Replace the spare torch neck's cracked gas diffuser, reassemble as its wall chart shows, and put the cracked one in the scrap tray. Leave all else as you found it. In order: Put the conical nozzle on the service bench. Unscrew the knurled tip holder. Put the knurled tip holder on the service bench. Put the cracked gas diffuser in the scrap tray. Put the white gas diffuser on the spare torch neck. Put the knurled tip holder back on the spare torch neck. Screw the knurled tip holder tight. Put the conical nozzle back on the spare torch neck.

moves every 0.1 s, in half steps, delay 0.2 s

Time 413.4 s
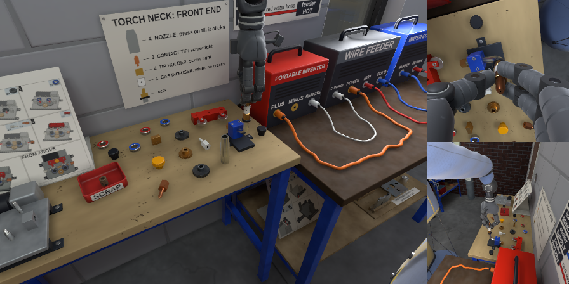C537 R521578407500600500506500400001t500486676i515508677m485512678e621465437

R499500493500564500500
R499498493500564500500
R499500493500566500500
R499500493500566500500
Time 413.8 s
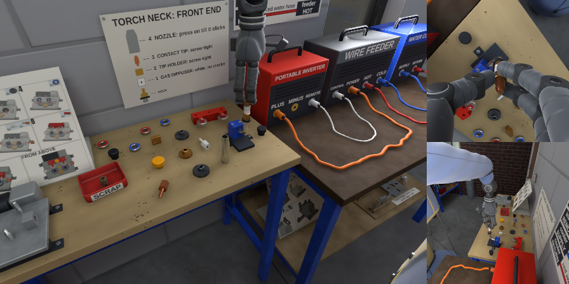C537 R521578406500600500458500409001t500486676i515508677m485511677e621468438

R499500493500564500500
R499500493500564500500
R498500495500566500500
R498500495500566500500
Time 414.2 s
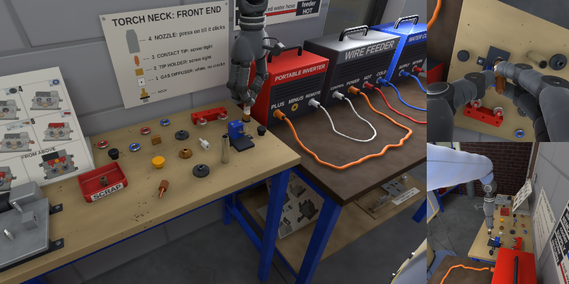C537 R521579406500600500419500441001t500486676i515508677m485511677e621471440

R498500495500564500500
R498500495500564500500
R496500494500566500500
R496500494500566500500
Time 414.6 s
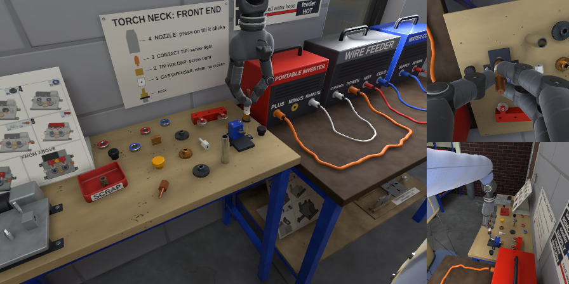C537 R521579406500600500401500486001t500486676i515508677m485512677e621475441

R496500494500564500500
R496500494500566500500
R498498495500566500500
R498498495500556500500
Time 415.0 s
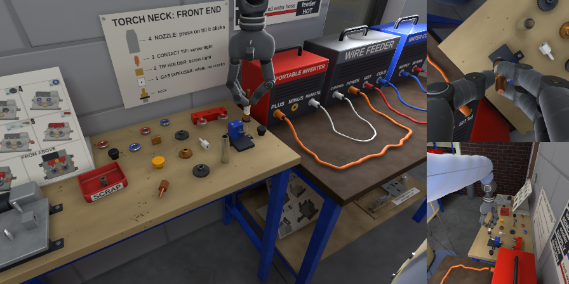C537 R521579405500600500407500536001t500486676i515508677m485512677e621478442

R498500495501532498500
hold
R497498497
hold
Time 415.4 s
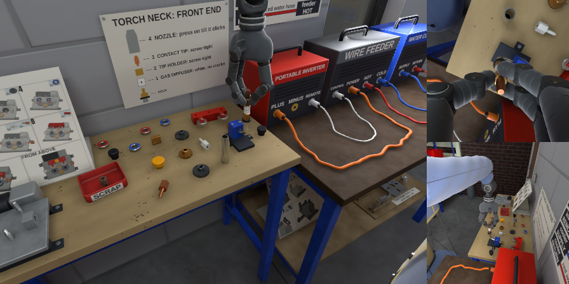C537 R521579405500600500423500564001t500486676i515508677m485512678e620479442

R499498497500500500500
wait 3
R499498497500508500500t500509496m500491496e506486496
R497498497500514500500t500503499m500497499e505464489
R497500497500498500500t500499500i500501500m500501500e504458486
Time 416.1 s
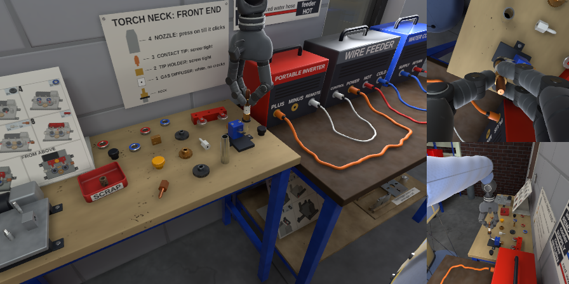C537 R521579405500600500424500565001t500486676i515508677m485512678e620477442

R499498497500472500500t500498500i500503500m500502500e504456484
R499498497500440500500t500497500i500504500m500503500
R500498500499418502500t500496500i500506501m500504500e507486494
R499498502499410502500t500494500i500510501m500507500
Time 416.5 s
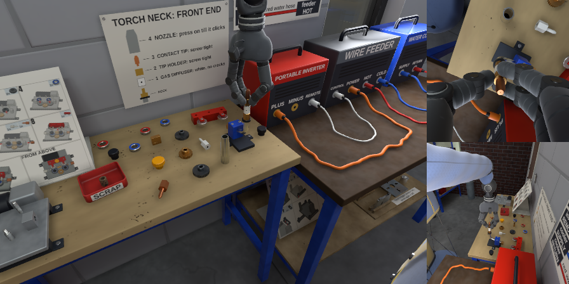C537 R521579405501600500417500556005t500484676i515509676m485514678e620468438

R499496502500408500500t500494500m500506500
R498498499500408500500t500496500i500506501m500504500e500490496
R498496499500406500500t500500501
R498496499500404500500t500501500e500488496
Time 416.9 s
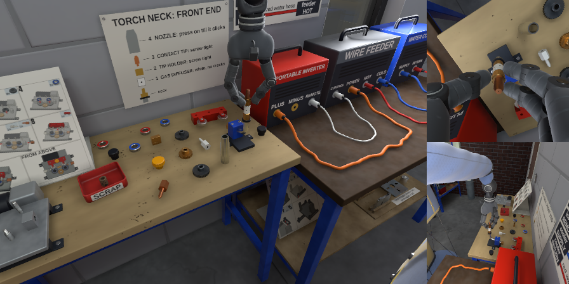C537 R520579406500600500400500491020t500477676i515518677m485520678e620466437

R496496500500406500500i500501500
R494496498500404500500t500501500e496488494
R495498496500404500500
R495498496500404500500e497486492
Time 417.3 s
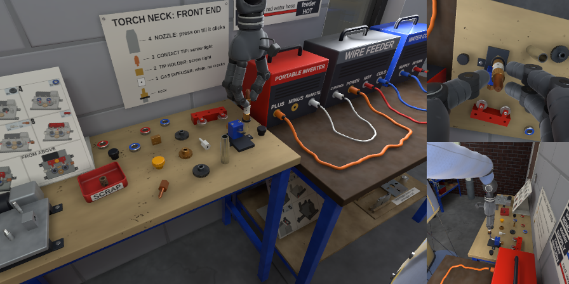C537 R520578406500600500431500427020t500478676i515520678m485521678e619462436

R494496493500406500500
R495496491500406500500
R498498490500404500500e498486495
R499498491500404500500e499482493
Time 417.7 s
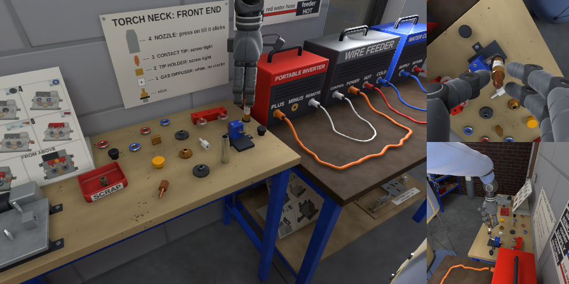C537 R519578406500600500497500400020t500478677i515520678m485521678e618459434

R501494492500404500500e501484492
R504496491500406500500e503488493
R504498491499408502500e505488493
R503498493500410500500e506496500
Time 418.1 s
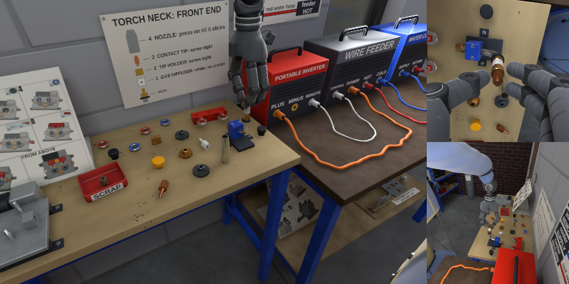C537 R519578405500600500565500424020t500478677i515520678m485521678e617455432

R504496495500410500500e507508505
R503498497500408500500
R505498498500406500500
R505496498500406500500e505486493
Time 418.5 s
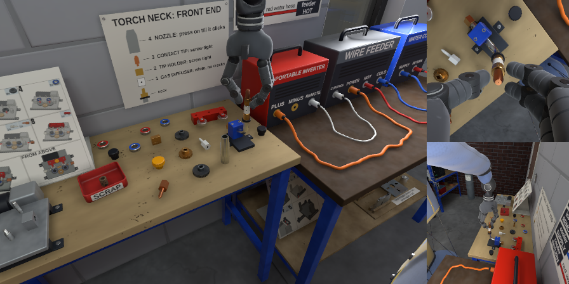C537 R520578404500600500599500484020t500478677i515520678m485521678e618454431

R505496498500404500500
R504496500500406500500e505486493
R504498502500408500500
R503498503500408500500t500505500i500495500m500496500e503488493
